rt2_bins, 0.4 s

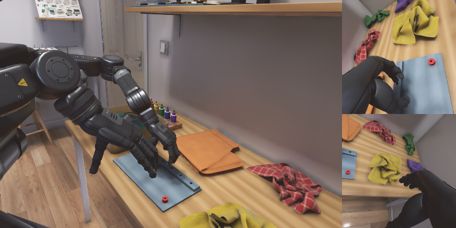R 421 -328 269, 0 0 -100, 100 0 0, 96, tips 15 -12 123, 21 106 124, 4 106 125, -13 107 122, -28 104 102. L 536 -52 97, -1 0 -100, -85 53 1, 37, tips 15 -21 125, 24 -73 125, 6 -72 125, -10 -40 66, -21 -39 59. Base. Camera 456 -741 559, 14 91 -38, 99 -14 3

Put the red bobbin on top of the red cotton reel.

0 128 128 128 128 128 128 0 128 128 128 128 128 128 128 128 128 128 128 128 128 128 128 128 63 108 129 129 116 157 128 128 128 128 128 128 128 128 128 128 128 128 128 128 128 128 128 128
